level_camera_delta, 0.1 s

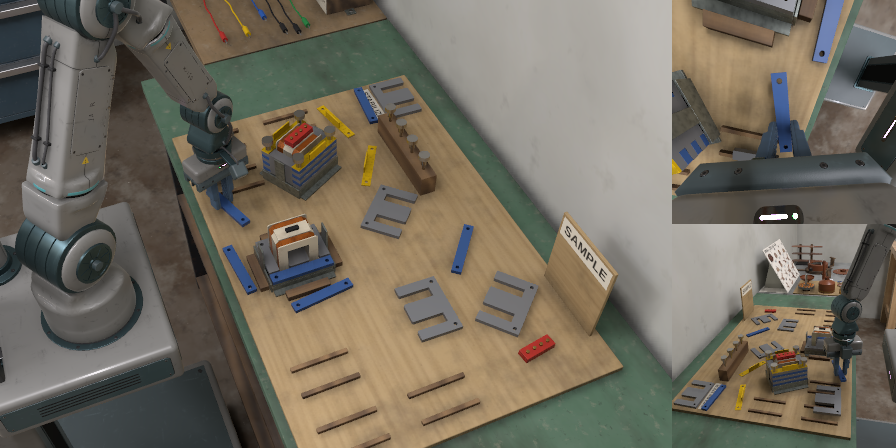R -222 1094 1014, 0 100 0, -74 0 -67, 18. Base. Camera 1138, 0 76 66, 100 1 0

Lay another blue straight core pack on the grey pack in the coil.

R525478490500533500482 B500500500
